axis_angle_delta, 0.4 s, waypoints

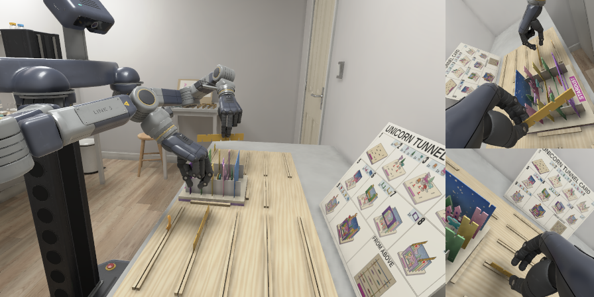R 453 -193 912, 7 1 -100, 100 -2 7, 14, tips 15 32 124, 24 61 126, 6 61 125, -10 40 66, -22 39 60. L 492 112 970, 1 -6 -100, -32 94 -6, 0, tips 15 -40 124, 24 -52 125, 7 -52 125, -10 -43 56, -22 -42 51. Base. Camera 605 -808 1197, -13 95 -29, 99 14 1

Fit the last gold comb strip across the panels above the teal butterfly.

right position: 2.2 -5.5 -3.6; rotation: -0.92 0.39 0.00 0.5; gripper: 1.4; thumb: 0.0 0.0 0.0; index: 0.0 0.0 0.0; middle: 0.0 0.0 0.0; ring: 0.0 0.0 0.0; little: 0.0 0.0 0.0
left position: 0.2 -4.1 0.2; rotation: 0.00 -0.02 -1.00 15.2; gripper: 0.1; thumb: 0.1 -1.1 -0.4; index: -0.1 0.5 -0.2; middle: -0.1 0.7 -0.4; ring: 0.0 0.0 0.0; little: 0.0 0.0 0.0
base: 0.0 0.0 0.0
